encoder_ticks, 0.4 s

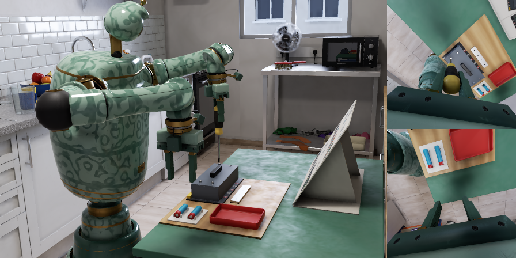R joints 117 73 -103 121 -119 109 -72, 417 -338 177, 0 1 -100, 99 -11 0, 50. L joints 115 33 -89 118 -114 112 78, 414 106 234, 4 0 -100, 50 -87 2, 29. Torso joints 275. Base. Camera 768 -1375 568, -28 93 -24, 96 28 -3
3381,2876,871,3420,693,3287,1234,50,3353,2429,1034,3389,748,3327,2933,29,275,0,0,2048

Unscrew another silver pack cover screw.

3382,2876,872,3421,693,3287,1234,50,3388,2445,994,3391,816,3242,2334,19,275,0,0,2048
